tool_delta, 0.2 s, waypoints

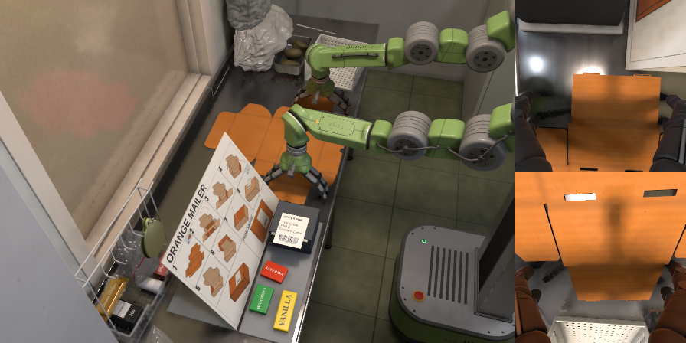R 170 1195 1350, 8 98 19, -95 2 30, 126, tips 18 -95 132, 18 97 132, -18 95 133, -18 -95 133. L 55 1196 964, -4 98 -20, -96 2 27, 126, tips 18 94 133, 18 -95 133, -18 -95 133, -18 98 132. Base. Camera 1998, -4 75 66, 100 5 0

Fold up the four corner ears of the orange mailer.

R503480501505500503500t500500500i500495503m500500500r500500500 L505493502504501508500t500500500i500500500m500500500r500496503 B500500500
